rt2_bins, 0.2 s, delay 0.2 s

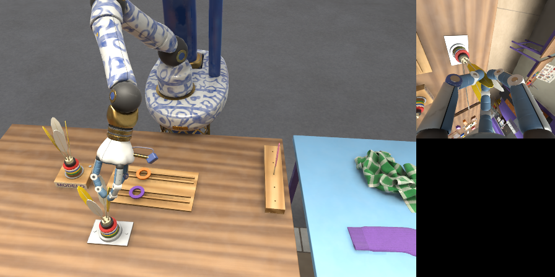R 665 -77 206, 51 -18 -84, 74 -40 54, 7, tips 0 -12 146, 10 6 147, -10 6 147. Base. Camera 1155 207 885, -72 -5 -69, -7 100 1

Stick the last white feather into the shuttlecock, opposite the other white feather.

0 128 128 128 128 128 128 255 128 127 127 128 128 128 128 128 127 128 128 128
